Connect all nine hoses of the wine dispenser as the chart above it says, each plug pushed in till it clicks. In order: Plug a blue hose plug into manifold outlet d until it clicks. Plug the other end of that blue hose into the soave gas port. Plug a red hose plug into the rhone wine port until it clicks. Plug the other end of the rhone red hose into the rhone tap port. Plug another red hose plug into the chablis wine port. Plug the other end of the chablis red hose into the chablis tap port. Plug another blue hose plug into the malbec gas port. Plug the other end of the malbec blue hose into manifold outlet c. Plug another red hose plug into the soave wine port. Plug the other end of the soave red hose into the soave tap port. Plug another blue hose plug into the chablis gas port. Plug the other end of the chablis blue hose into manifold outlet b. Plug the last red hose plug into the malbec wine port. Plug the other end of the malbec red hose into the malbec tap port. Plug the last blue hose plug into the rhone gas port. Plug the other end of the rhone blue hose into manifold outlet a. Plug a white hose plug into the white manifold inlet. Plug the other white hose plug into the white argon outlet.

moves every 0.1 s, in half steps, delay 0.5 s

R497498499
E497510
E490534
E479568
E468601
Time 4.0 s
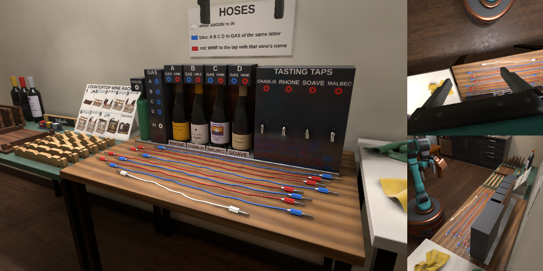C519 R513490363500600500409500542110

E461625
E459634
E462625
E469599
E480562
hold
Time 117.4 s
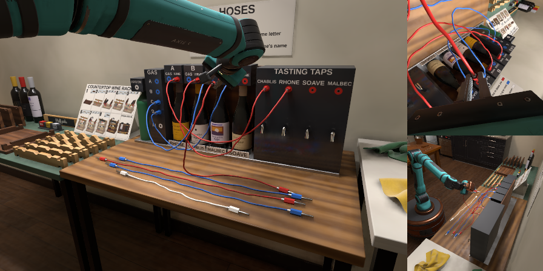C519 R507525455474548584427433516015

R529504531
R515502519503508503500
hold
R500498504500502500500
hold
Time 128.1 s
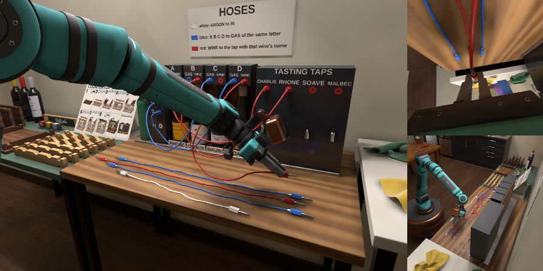C519 R551582411573564475532500595015

R520404514502450498500
R521406513500450498500
R521406513500450498500
R522406514500450500500
R522406516502450501500
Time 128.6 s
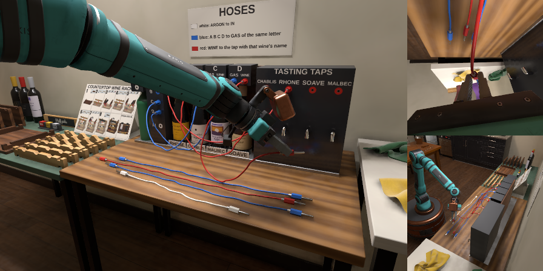C519 R553565411577564501498501600015

R523408519503450499500
R526418526503452499500
R528430537501452498500
R533446550501452498500
R537460562501452498500
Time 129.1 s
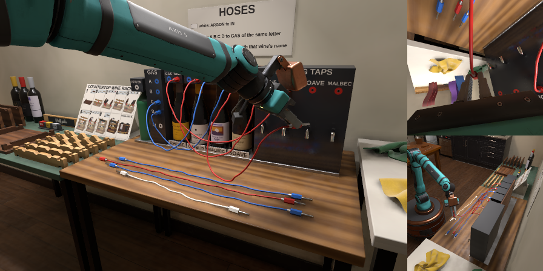C519 R558545415570565530461501592015

R543474575501454498500
R547488586501456499500
R549500594501458499500
R548508593503462497500
R542510581503468498500
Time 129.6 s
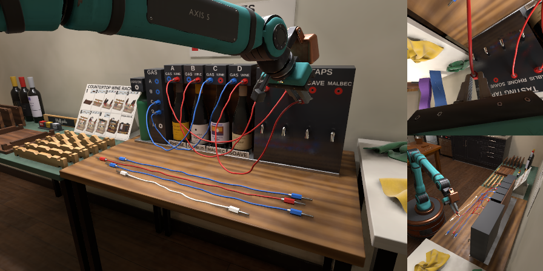C519 R565532422557564551433500574015

R532508565503476498500
R520504544502484499500
R511502528502490499500
R504500516
hold
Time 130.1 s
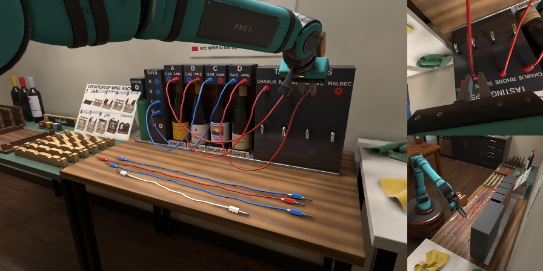C519 R574532439542564564416501554015

hold
hold
hold
R504496507501498502500
R508496516503496501500
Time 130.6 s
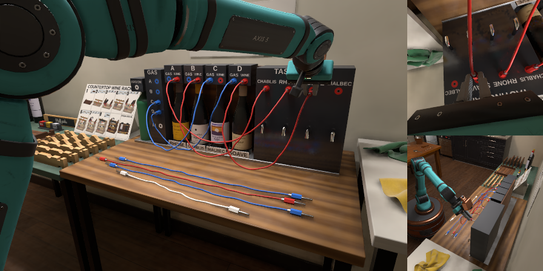C519 R578534447536563569411501546015

R513498525
R513498529
R512496530
R512494530
R512498530
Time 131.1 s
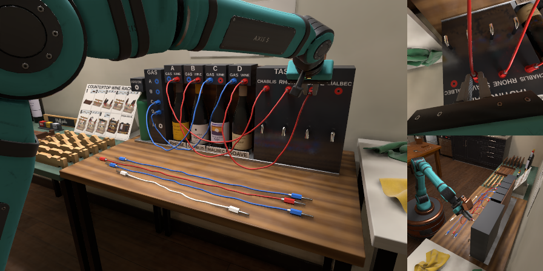C519 R579533447536563569411500545015

R513496531
R515498535
R514498533
R510500524
R502498508
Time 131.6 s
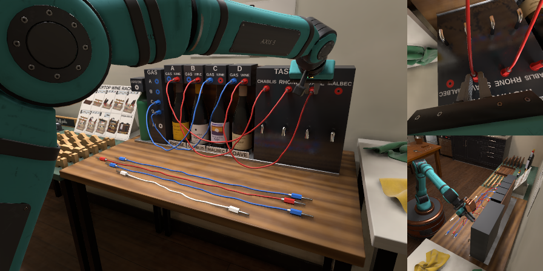C519 R582534453534563570410500544015

R498498501
hold
hold
hold
hold
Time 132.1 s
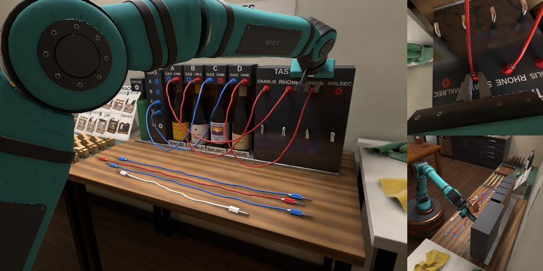C519 R584533457535563570410500544015

hold
hold
R498498501
R497498499500498500510
R497498499500498500509
R496496496
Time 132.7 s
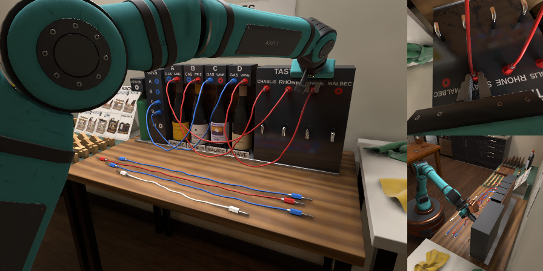C519 R584533457535562570410500544015

R487486478
R477480458500502500500
R461468430
R450462406498502501500
R441460389496506502500
R438464379496512502500
